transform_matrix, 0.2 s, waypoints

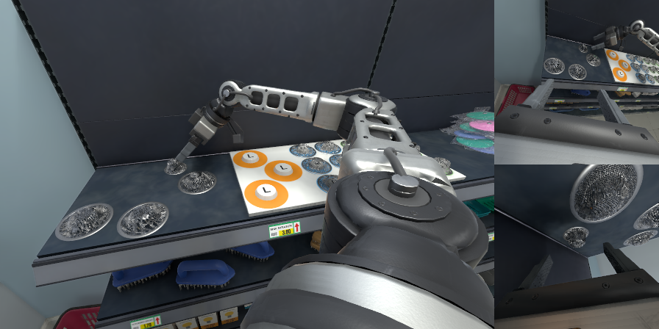R 507 -425 1093, 60 31 -74, -46 89 0, 97. L 374 -5 1247, 38 -73 -57, -84 -53 12, 83. Base. Head -58 33. Camera 87 -76 1373, 45 -71 -54, -85 -53 0
right matrix: -0.660 -0.458 0.596 0.507 -0.339 0.889 0.308 -0.425 -0.670 0.001 -0.742 1.093; gripper: 0.097
left matrix: 0.386 -0.842 0.377 0.374 -0.433 -0.526 -0.732 -0.005 0.814 0.120 -0.568 1.247; gripper: 0.083
base: 0.000 0.000 0.000
head: -1.011 0.576

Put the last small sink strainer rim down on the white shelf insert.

right matrix: -0.659 -0.458 0.596 0.508 -0.341 0.889 0.307 -0.424 -0.670 -0.001 -0.742 1.091; gripper: 0.063
left matrix: 0.387 -0.842 0.376 0.374 -0.433 -0.526 -0.732 -0.005 0.814 0.120 -0.568 1.247
